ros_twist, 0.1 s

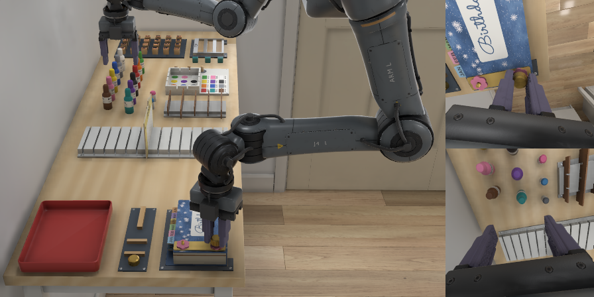R 541 -374 182, 0 0 -100, -100 0 0, 75. L 255 260 68, 0 0 -100, -93 37 1, 22. Base. Camera 240 1187 872, 0 -84 -54, -100 -1 1

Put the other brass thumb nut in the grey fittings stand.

right_twist: {linear: {x: 0.000, y: 0.000, z: 0.000}, angular: {x: 0.00, y: 0.00, z: 0.00}}
right_gripper: {position: 0.075}
left_twist: {linear: {x: 0.000, y: 0.000, z: 0.000}, angular: {x: 0.01, y: 0.00, z: 2.24}}
left_gripper: {position: 0.000}
cmd_vel: {linear: {x: 0.000, y: 0.000}, angular: {z: 0.00}}
